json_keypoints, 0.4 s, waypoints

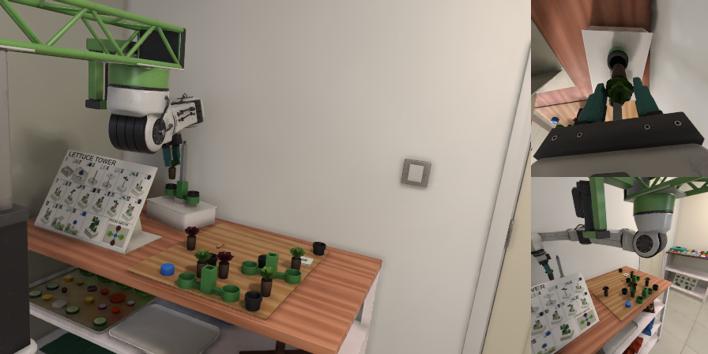R 899 323 229, 0 -18 -98, 100 0 0, 44. Base. Camera -458 -707 570, 89 40 -21, 43 -90 10
{"arm": {"points": [899.2, 344.6, 346.6, 867.1, 323.3, 228.5, 931.4, 323.1, 228.6]}, "base": [0.0, 0.0, 0.000]}

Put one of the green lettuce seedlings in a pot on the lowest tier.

{"arm": {"points": [899.4, 344.6, 333.2, 867.7, 323.5, 215.0, 931.4, 323.3, 215.1]}, "base": [0.1, 0.0, 0.000]}
